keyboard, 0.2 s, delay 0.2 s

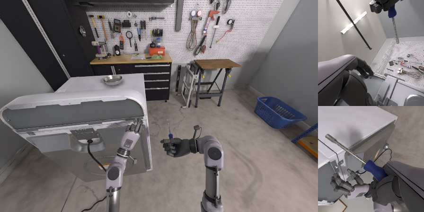R 9 459 284, -94 -33 5, -31 94 16, 0, tips 19 63 106, 21 39 65, 5 38 65, -11 33 58, -27 36 53. L -130 480 395, -3 8 100, -57 82 -8, 65, tips 15 -9 124, 24 -88 125, 5 -90 125, -11 -40 66, -27 -38 60. Base. Head 0 40. Camera 1385, 0 64 77, 100 0 0

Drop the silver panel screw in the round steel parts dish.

L> a1 w3 x31 thumb 0 -5 0 index -1 7 0 middle 0 7 0
